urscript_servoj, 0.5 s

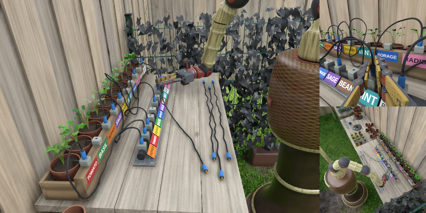R joints 38 49 59 53 108 81 17, 695 -195 86, 85 52 -5, 52 -85 1, 12. Torso joints 313. Base. Camera 524 1026 579, 13 -88 -45, -99 -11 -7
servoj([0.6717, 0.8626, 1.0232, 0.9228, 1.8865, 1.4100, 0.3010])
rq_move(232)
set_torso([0.313])
set_base([0.000, 0.000, 0.0000])

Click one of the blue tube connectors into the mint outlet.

servoj([0.6693, 0.8875, 1.0346, 0.8925, 1.8811, 1.3871, 0.3084])
rq_move(255)
set_base([0.000, 0.000, -0.0004])
